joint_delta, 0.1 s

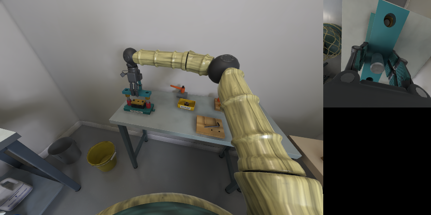R joints 109 14 80 77 109 89 -9, 818 96 1003, 0 0 -100, 94 -34 0, 54. Torso joints 524. Camera 137 -9 1385, 78 -8 -62, -10 -99 0

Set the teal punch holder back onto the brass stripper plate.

R496501497505496494503490
